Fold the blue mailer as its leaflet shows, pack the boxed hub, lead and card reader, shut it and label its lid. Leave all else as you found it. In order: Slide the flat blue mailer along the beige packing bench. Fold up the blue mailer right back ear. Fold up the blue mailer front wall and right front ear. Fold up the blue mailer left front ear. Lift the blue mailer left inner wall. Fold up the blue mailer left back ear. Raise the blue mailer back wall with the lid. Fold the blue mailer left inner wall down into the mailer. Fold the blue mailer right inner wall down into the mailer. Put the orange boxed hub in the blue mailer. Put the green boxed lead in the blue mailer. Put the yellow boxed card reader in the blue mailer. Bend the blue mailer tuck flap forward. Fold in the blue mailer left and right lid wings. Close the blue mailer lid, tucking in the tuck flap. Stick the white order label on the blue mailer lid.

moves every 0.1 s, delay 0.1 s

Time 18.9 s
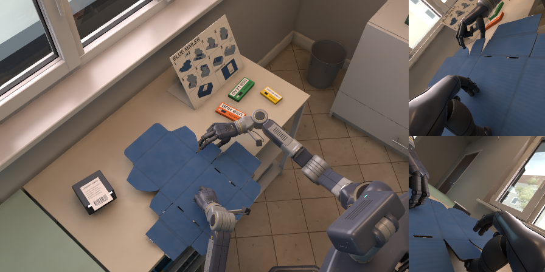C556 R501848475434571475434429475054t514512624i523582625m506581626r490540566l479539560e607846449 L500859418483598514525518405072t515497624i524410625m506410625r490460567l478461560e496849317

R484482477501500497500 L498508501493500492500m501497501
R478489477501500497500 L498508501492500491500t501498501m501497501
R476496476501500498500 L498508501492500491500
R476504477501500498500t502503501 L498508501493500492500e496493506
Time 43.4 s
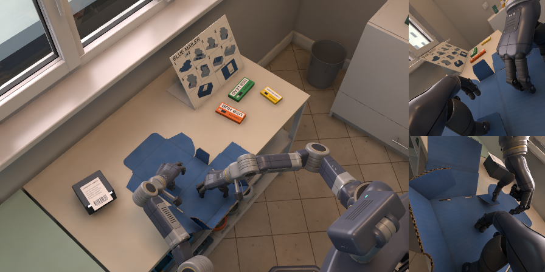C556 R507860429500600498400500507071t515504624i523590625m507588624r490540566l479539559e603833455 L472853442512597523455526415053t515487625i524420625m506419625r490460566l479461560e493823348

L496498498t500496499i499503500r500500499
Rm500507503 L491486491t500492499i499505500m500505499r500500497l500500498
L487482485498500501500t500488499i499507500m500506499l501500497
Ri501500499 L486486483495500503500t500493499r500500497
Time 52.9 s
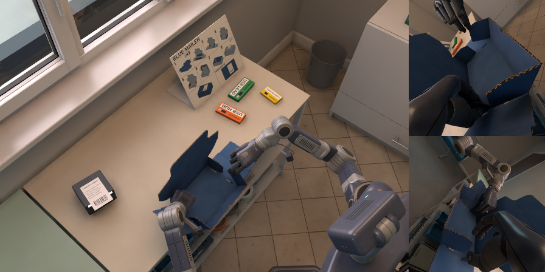C556 R529840446459591506434475430030t515525624i524571625m506570625r490540565l479539559e628840457 L479855412480597517451505413000t513459623i520447624m505447625r490457556l478458551e489836314

R498512501500499500500t500501500i500497500m500497500r500500501l500500501
R498511501i500499500m500499500
R498506500t500506499i500497500m500497499r500500499l500500499
R499502500t500499500i500501500m500500501r500500501l501500500
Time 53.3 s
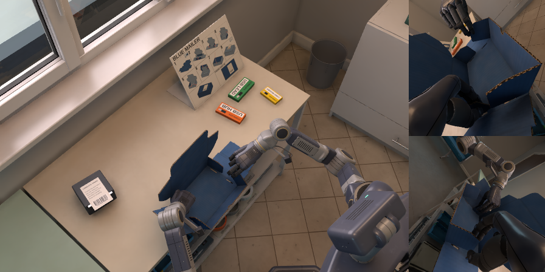C556 R528845447458591506434474429027t515526624i524569625m506568625r490540566l479539560e629843455 L479855412480597517451505413000t513459623i520447624m505447625r490457556l478458551e489836314

Rt500503500i500498500m500497500r500500499l500500499
Rt500499501i500498500r500500501l500500501
Rt500502501i500496500m500495500
Rt500502501i500496501
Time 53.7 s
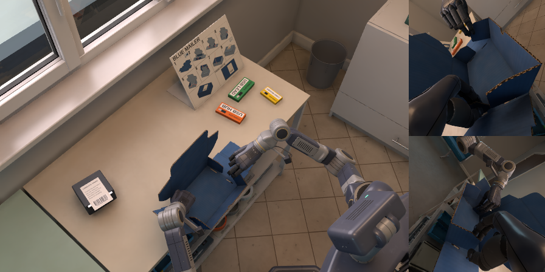C556 R528845447458591506434474429021t515528624i524566625m506564625r490540566l478539559e629843455 L479855412480597517451505413000t513459623i520447624m505447625r490457556l478458551e489836314

Rt500504500i500496500m500496500
Rt500504500i500495500m500495500
Rt500505500i500494500m500495500
Ri500495500m500495500
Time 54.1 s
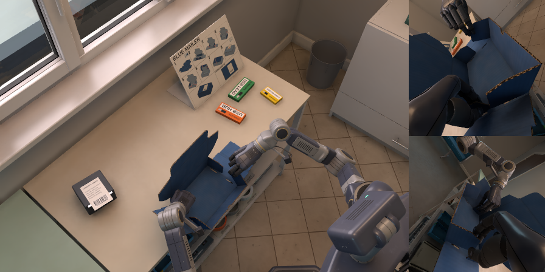C556 R528845447458591506434474429012t515532624i524561625m506559625r490540566l478539560e629843455 L479855412480597517451505413000t513459623i520447624m505447625r490457556l478458551e489836314

Rt500504500i500494500m500495500
Rt499505500i500494500m500495500
Rt499505500i500494500m500495500
R498501501500499499500t500505500
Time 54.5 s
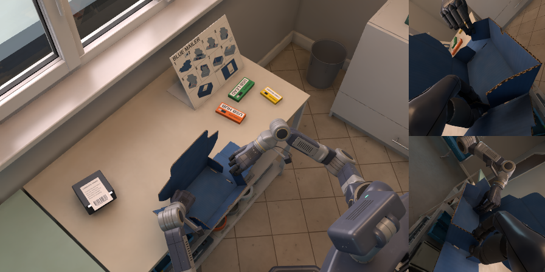C556 R528845447458591506434474429001t515537625i524554626m506553626r490540566l478539560e629843455 L479855412480597517451505413000t513459623i520447624m505447625r490457556l478458551e489836314

R494502503496499495500t501505498i499497498m500498498r500500499l501500499
R489504506492500490500t501511496i498495497m499496497r500500497l501500497
R486506507491500488500t502515493i498493496m499494496
R487507507491500488500t501514495r500500497l501500497
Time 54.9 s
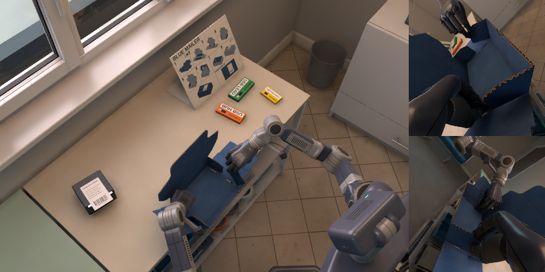C556 R525846448468595499432476431000t515539624i524553625m506552625r490540564l479539558e624840456 L478855412480597517451505413000t513459623i520447624m505447625r490457556l478458551e489836314

R488507507491500488500i498492498m500493497r500500497l501500497e478482505
R488508506491501488500r500500497e477482504
R488509506491501488500r500500497l500500498
R489511505491500488500t502514495i499493497r500501497l500500498
